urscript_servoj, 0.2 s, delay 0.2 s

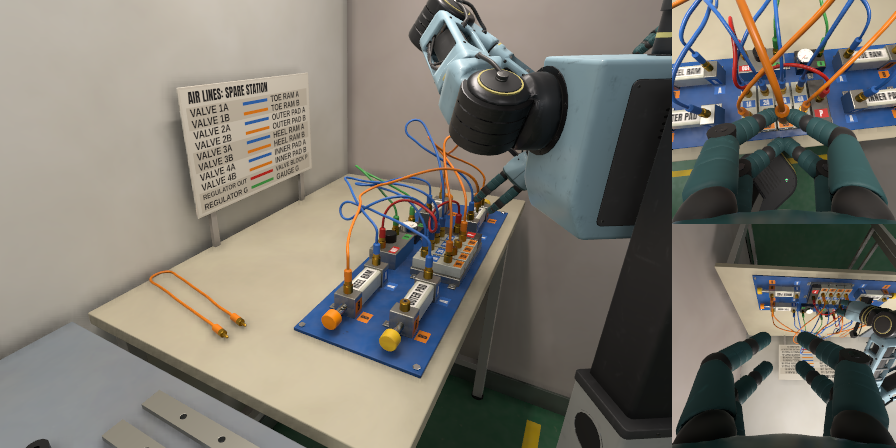R joints 123 79 -80 114 -53 86 77, 398 -233 461, 32 56 -77, -87 50 0, 26, tips 19 -21 131, 19 21 131, -19 21 131, -19 -21 131. L joints 118 7 -116 135 -90 93 81, 307 111 175, 39 48 -79, 77 -64 -1, 6, tips 18 9 129, 19 -13 130, -19 -4 129, -19 5 130. Torso joints 773. Base. Camera -508 477 495, 91 -4 -40, -5 -100 -2
servoj([2.1431, 1.3852, -1.3934, 1.9923, -0.9261, 1.5068, 1.3393]) # right
rq_move(195) # right
set_thumb([0.019, -0.021, 0.131]) # right
set_index([0.019, 0.021, 0.131]) # right
set_middle([-0.019, 0.021, 0.131]) # right
set_ring([-0.019, -0.021, 0.131]) # right
servoj([2.0551, 0.1187, -2.0213, 2.3530, -1.5648, 1.6276, 1.4198]) # left
rq_move(240) # left
set_thumb([0.018, 0.009, 0.129]) # left
set_index([0.019, -0.013, 0.130]) # left
set_middle([-0.019, -0.004, 0.129]) # left
set_ring([-0.019, 0.005, 0.130]) # left
set_torso([0.773])
set_base([0.000, 0.000, 0.0000])

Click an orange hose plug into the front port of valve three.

servoj([2.1428, 1.3902, -1.3928, 1.9944, -0.9239, 1.5060, 1.3366]) # right
set_middle([-0.019, 0.020, 0.131]) # right
set_ring([-0.019, -0.021, 0.130]) # right
servoj([1.9811, 0.1428, -2.2496, 2.3309, -1.7975, 1.5088, 1.4289]) # left
rq_move(255) # left
set_thumb([0.018, -0.017, 0.111]) # left
set_index([0.020, 0.030, 0.094]) # left
set_middle([-0.019, 0.035, 0.093]) # left
set_ring([-0.019, -0.035, 0.093]) # left
set_base([0.000, 0.000, -0.0003])
